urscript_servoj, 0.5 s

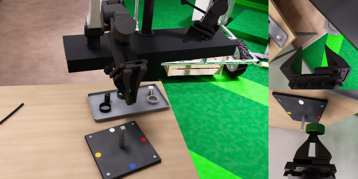R joints 0 26 86 17 84 -7, 607 -288 123, 77 11 -62, -16 99 -3, 17. L joints 32 -5 117 51 71 82, 266 59 121, 5 -42 -91, -73 60 -32, 75. Camera 1146 -479 597, -75 28 -61, 30 95 7
servoj([-0.0031, 0.4505, 1.5093, 0.2887, 1.4601, -0.1271]) # right
rq_move(197) # right
servoj([0.5518, -0.0865, 2.0499, 0.8988, 1.2360, 1.4323]) # left
rq_move(0) # left

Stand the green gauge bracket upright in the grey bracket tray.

servoj([0.1311, 0.2218, 1.9435, 0.1376, 1.6112, 0.0074]) # right
rq_move(202) # right
